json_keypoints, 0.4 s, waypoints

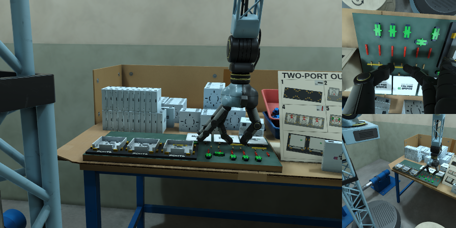R 673 -161 58, 0 0 -100, -37 93 0, 21, tips 0 -24 175, 30 114 166, 0 21 178, -30 114 166. Base. Camera -257 -421 339, 86 46 -21, 47 -88 1
{"arm": {"points": [672.1, -161.4, 178.4, 680.1, -180.1, 58.3, 665.0, -141.8, 58.4], "thumb": [0.0, -23.8, 175.4], "index": [30.3, 113.9, 166.0], "middle": [0.0, 20.7, 178.1], "ring": [-30.3, 113.9, 166.0]}, "base": [0.0, 0.0, 0.000]}

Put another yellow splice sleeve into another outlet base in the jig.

{"arm": {"points": [655.8, -131.6, 203.4, 661.2, -142.7, 83.4, 651.8, -118.4, 83.5], "thumb": [0.0, -22.0, 174.7], "index": [30.3, 117.8, 163.0], "middle": [0.0, 17.5, 177.0], "ring": [-30.3, 118.6, 162.7]}}
